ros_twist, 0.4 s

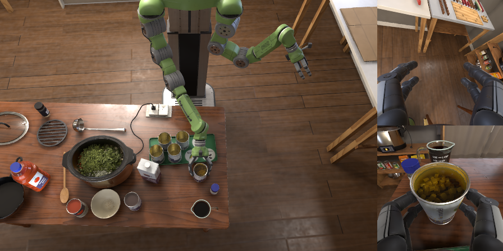R 777 45 52, 87 0 -50, 0 -100 0, 67, tips 19 -41 146, 18 43 147, -18 44 147, -18 -42 147. L 281 627 302, 38 60 -70, 92 -17 35, 91, tips 18 54 146, 18 -53 147, -18 -54 147, -18 54 146. Base. Camera 1233 -35 1551, -45 1 -90, 2 100 1

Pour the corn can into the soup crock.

right_twist: {linear: {x: 0.001, y: -0.001, z: 0.007}, angular: {x: 0.00, y: 0.00, z: 0.00}}
right_gripper: {position: 0.048}
right_thumb: {thumb_x: 0.000, thumb_y: 0.041, thumb_z: -0.007}
right_index: {index_x: 0.000, index_y: -0.053, index_z: -0.013}
right_middle: {middle_x: 0.000, middle_y: -0.056, middle_z: -0.010}
right_ring: {ring_x: 0.000, ring_y: 0.055, ring_z: -0.009}
left_twist: {linear: {x: 0.000, y: 0.000, z: 0.000}, angular: {x: 0.00, y: 0.00, z: 0.00}}
left_gripper: {position: 0.090}
left_thumb: {thumb_x: 0.000, thumb_y: 0.000, thumb_z: 0.000}
left_index: {index_x: 0.000, index_y: 0.000, index_z: 0.000}
left_middle: {middle_x: 0.000, middle_y: 0.000, middle_z: 0.000}
left_ring: {ring_x: 0.000, ring_y: 0.000, ring_z: 0.000}
cmd_vel: {linear: {x: 0.000, y: 0.000}, angular: {z: 0.000}}
